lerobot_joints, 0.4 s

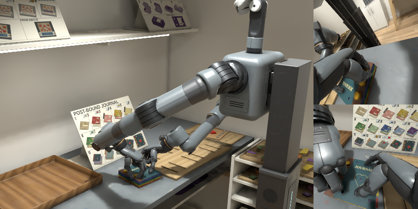R joints 37 12 -88 82 -10 -60 133, 450 182 46, 9 51 -85, 97 -23 -4, 55, tips 20 -3 123, 28 94 125, 6 44 74, -13 41 65. L joints 41 55 -68 62 -72 87 40, 429 275 49, -5 -2 -100, 82 57 -5, 9, tips 21 -36 123, 25 -59 123, 6 -63 124, -13 -41 58. Torso joints 778. Base. Camera -517 1480 806, 55 -79 -27, -82 -58 3
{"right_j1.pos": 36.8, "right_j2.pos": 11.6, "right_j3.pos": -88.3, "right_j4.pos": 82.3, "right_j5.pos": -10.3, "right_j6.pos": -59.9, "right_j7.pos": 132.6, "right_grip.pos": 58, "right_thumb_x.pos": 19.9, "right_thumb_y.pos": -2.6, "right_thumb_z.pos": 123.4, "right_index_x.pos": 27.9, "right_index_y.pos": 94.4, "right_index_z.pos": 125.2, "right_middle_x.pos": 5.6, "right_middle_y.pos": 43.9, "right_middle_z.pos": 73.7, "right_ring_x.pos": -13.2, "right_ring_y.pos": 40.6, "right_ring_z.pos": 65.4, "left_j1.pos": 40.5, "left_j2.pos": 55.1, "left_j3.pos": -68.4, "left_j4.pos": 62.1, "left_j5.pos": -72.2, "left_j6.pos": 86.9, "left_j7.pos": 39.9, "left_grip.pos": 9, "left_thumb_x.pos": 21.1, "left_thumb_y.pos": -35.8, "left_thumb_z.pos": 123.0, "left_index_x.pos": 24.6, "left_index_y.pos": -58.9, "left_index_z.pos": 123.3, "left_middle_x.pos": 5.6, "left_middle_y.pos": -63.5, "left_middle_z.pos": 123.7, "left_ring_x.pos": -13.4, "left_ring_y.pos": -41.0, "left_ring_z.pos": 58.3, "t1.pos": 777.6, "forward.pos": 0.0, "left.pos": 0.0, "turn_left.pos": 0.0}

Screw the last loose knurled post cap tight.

{"right_j1.pos": 36.8, "right_j2.pos": 11.0, "right_j3.pos": -88.5, "right_j4.pos": 80.7, "right_j5.pos": -10.0, "right_j6.pos": -59.4, "right_j7.pos": 132.5, "right_grip.pos": 55, "right_thumb_x.pos": 16.5, "right_thumb_y.pos": -0.6, "right_thumb_z.pos": 123.5, "right_index_x.pos": 27.5, "right_index_y.pos": 92.9, "right_index_z.pos": 125.3, "right_middle_x.pos": 5.6, "right_middle_y.pos": 43.9, "right_middle_z.pos": 73.8, "right_ring_x.pos": -13.2, "right_ring_y.pos": 40.6, "right_ring_z.pos": 65.5, "left_j1.pos": 31.0, "left_j2.pos": 61.2, "left_j3.pos": -61.7, "left_j4.pos": 68.9, "left_j5.pos": -63.5, "left_j6.pos": 72.8, "left_j7.pos": 57.6, "left_grip.pos": 13, "left_thumb_x.pos": 18.3, "left_thumb_y.pos": -33.9, "left_thumb_z.pos": 123.0, "left_index_x.pos": 24.6, "left_index_y.pos": -63.6, "left_index_z.pos": 123.8, "left_middle_x.pos": 5.6, "left_middle_y.pos": -64.8, "left_middle_z.pos": 123.6, "left_ring_x.pos": -13.3, "left_ring_y.pos": -40.7, "left_ring_z.pos": 59.8, "t1.pos": 776.7, "forward.pos": 0.0, "left.pos": 0.0, "turn_left.pos": 0.0}
